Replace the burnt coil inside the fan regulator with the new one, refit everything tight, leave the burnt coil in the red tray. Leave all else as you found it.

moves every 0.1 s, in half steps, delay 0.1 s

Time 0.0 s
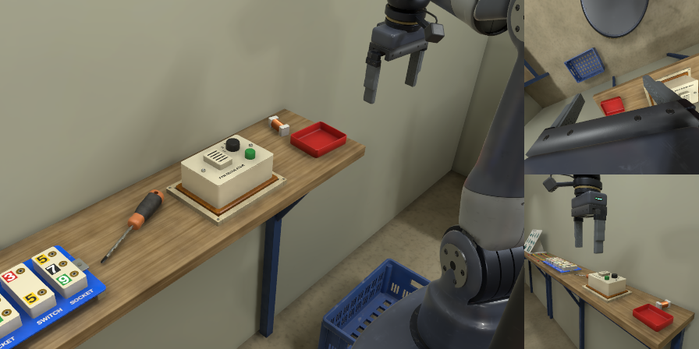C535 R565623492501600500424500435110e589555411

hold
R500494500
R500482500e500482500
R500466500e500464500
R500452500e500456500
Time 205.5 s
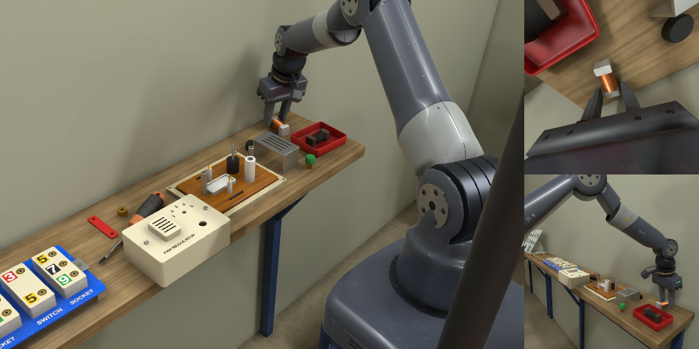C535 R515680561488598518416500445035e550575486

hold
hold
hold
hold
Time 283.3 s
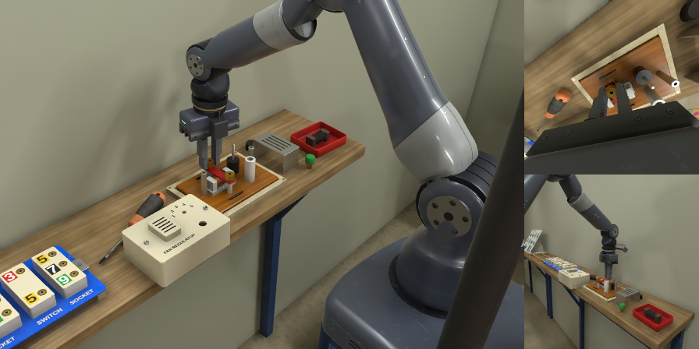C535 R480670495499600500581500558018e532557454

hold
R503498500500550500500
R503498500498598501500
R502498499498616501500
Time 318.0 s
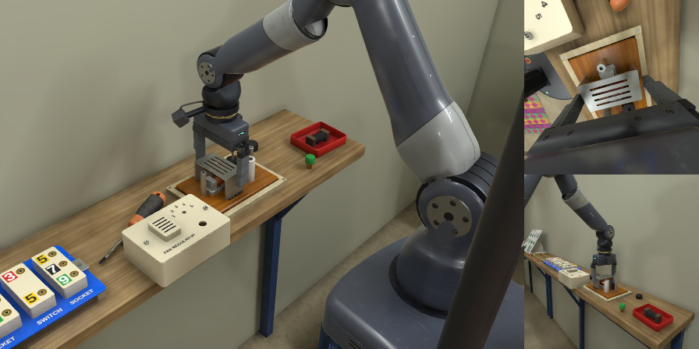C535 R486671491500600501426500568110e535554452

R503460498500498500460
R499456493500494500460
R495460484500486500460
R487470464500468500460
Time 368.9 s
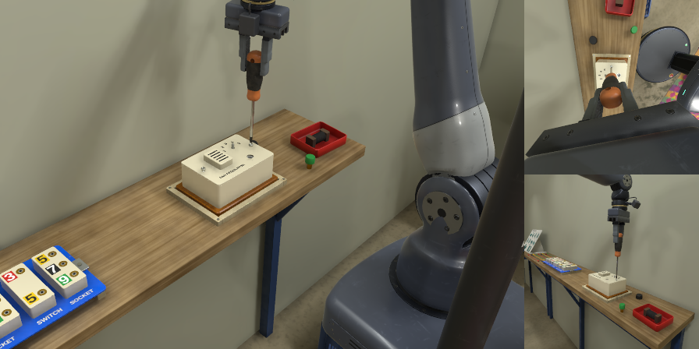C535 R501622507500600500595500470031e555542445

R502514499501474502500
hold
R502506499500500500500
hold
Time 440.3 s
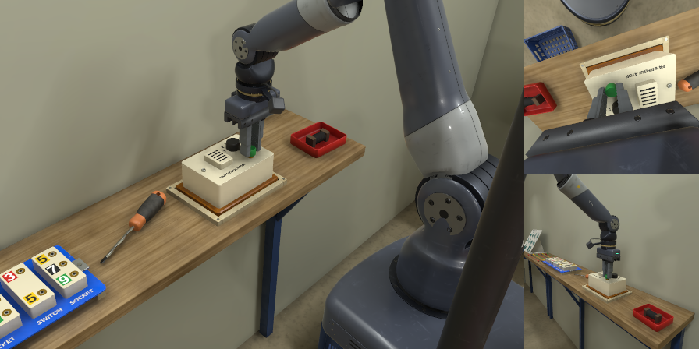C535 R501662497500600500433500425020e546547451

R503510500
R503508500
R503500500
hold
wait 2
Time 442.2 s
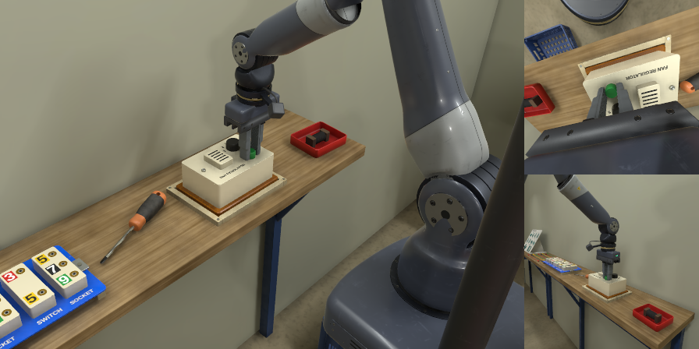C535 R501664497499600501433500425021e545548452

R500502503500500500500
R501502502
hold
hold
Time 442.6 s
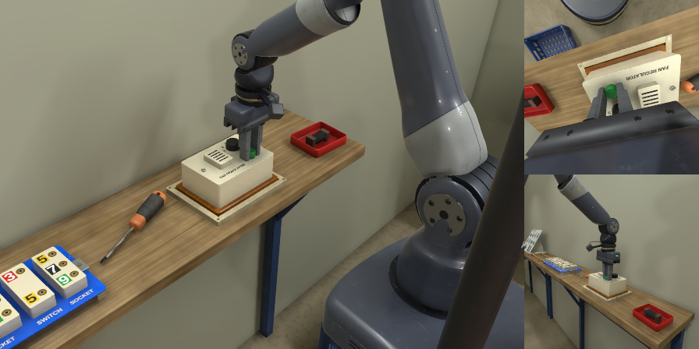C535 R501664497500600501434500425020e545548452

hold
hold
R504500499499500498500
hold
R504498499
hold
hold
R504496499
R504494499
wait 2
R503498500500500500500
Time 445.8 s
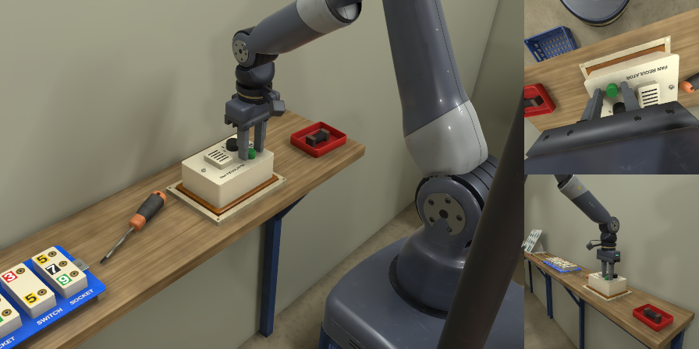C535 R501662497500600500434500425035e546547451

R513416485
R518408478
R521414476
R520432480
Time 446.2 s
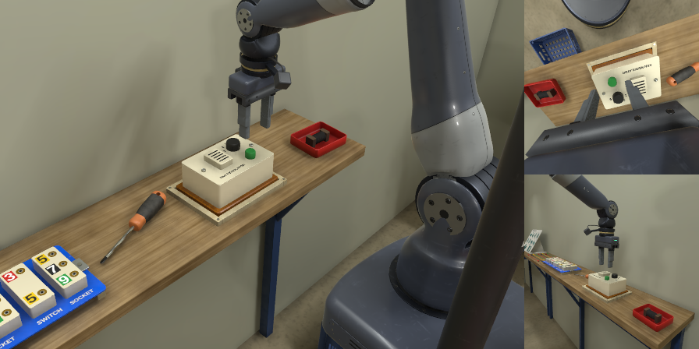C535 R503648495500600500433500425050e554542443

R513452485497500500500
R508470491
R506484495
R503492498
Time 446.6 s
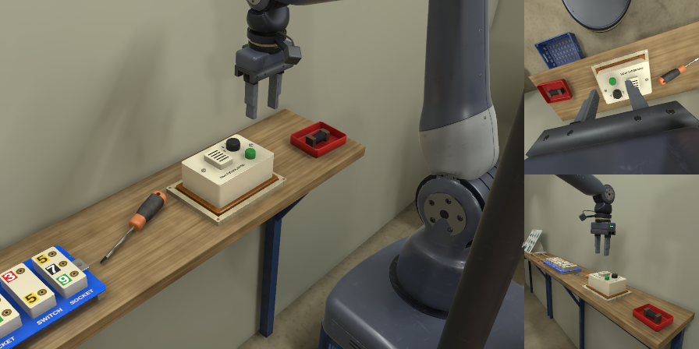C535 R506635491500600499433499425050e559538437

R502496499
hold
hold
hold
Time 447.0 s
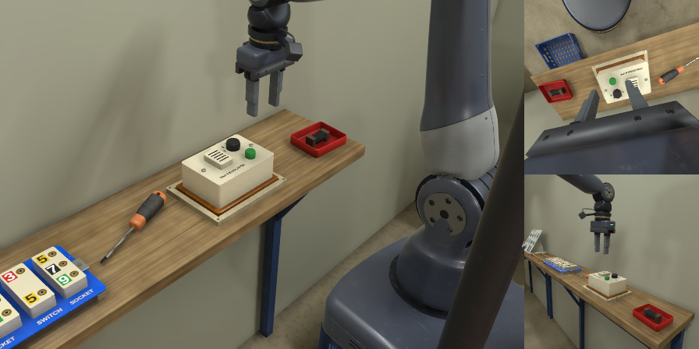C535 R506633490500600499433499425050e560538436

hold
hold
hold
hold
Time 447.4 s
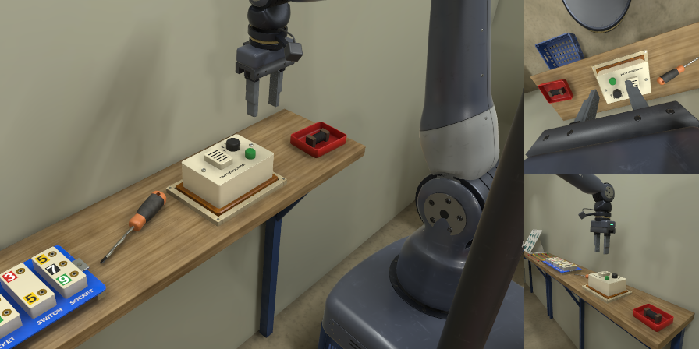C535 R506633490500600499433499425050e560538436

hold
hold
hold
hold
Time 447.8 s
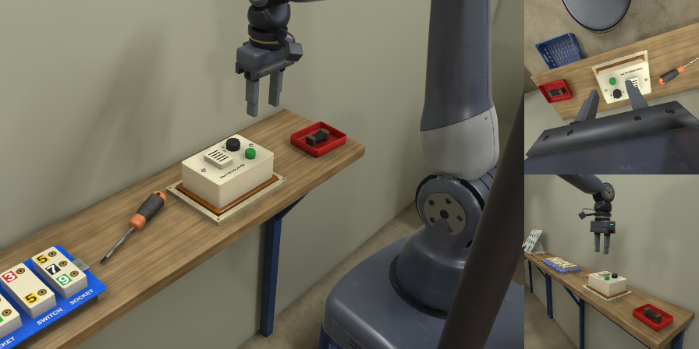C535 R506633490500600499433499425050e560538436

done
